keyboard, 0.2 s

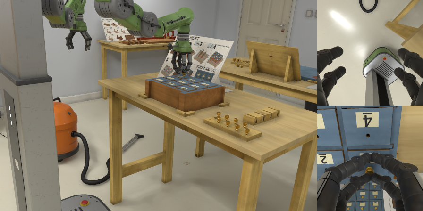R 124 313 1465, 1 100 1, -62 0 79, 0, tips 18 -5 147, 18 7 147, -18 7 145, -18 -6 145. L -443 260 1735, 0 100 0, 98 0 -21, 83, tips 18 49 146, 18 -50 146, -18 -49 147, -18 50 147. Base. Camera 435, 1 32 95, 100 -4 0

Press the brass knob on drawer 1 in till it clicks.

R> d1 r8 thumb 0 -1 0 index 0 1 0 L> d1
